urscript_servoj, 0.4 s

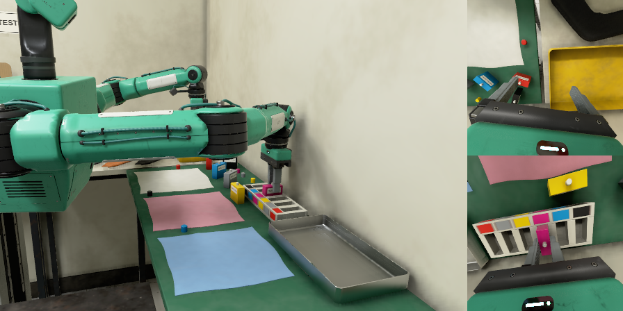R joints 93 3 -95 66 95 -87 50, 659 70 56, 0 -1 -100, -23 97 -1, 21. L joints 111 89 -96 110 95 -103 22, 441 535 147, 0 0 -100, 0 100 0, 110. Torso joints 504. Base. Camera 409 -997 428, 12 96 -25, 99 -11 2
servoj([1.6260, 0.0519, -1.6542, 1.1536, 1.6513, -1.5236, 0.8672]) # right
rq_move(206) # right
servoj([1.9333, 1.5505, -1.6828, 1.9259, 1.6653, -1.8018, 0.3851]) # left
rq_move(0) # left
set_torso([0.504])
set_base([0.000, 0.000, 0.0000])

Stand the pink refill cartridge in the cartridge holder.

servoj([1.6214, 0.0536, -1.6559, 1.1560, 1.6465, -1.5173, 0.8687]) # right
rq_move(171) # right
servoj([1.9328, 1.5493, -1.6832, 1.9243, 1.6653, -1.8016, 0.3847]) # left
set_base([0.000, 0.000, 0.0001])
